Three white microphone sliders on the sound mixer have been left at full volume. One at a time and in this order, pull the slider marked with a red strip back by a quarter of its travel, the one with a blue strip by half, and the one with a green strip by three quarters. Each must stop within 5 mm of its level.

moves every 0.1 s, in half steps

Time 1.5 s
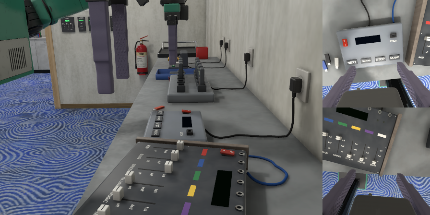C516 R481522344500600500491500400080e408460329 L504531457500600500491500400080e448481505

R498498501 L498498501500500500460
L498502490499502498460
L497508473499502494460
L493518450499504492463
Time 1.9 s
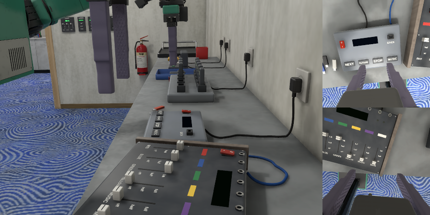C516 R481522344500600500491500400080e408460329 L504532453503600500490500400040e448481505

L492526427497506488500
L492532412497508484500
L490536408496508482500e520504465
L489540411496508482500e519504463
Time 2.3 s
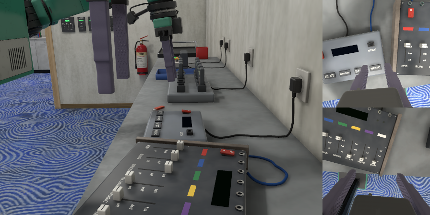C516 R481522344500600500491500400080e408460329 L503539436512599498485500401031e452482498

L490544413495510483500e521510458
L491552416495510483500
L496558421496508482500
L500560432495508485500
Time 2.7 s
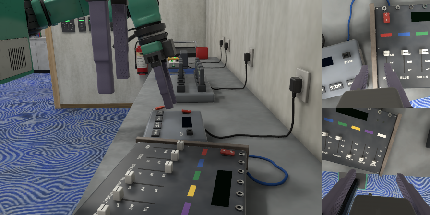C516 R481522344500600500491500400080e408460329 L501552415526596494478500403031e457486488

L508562448496508486500
L510552469497506488500
L510536487498504490500
L506520499
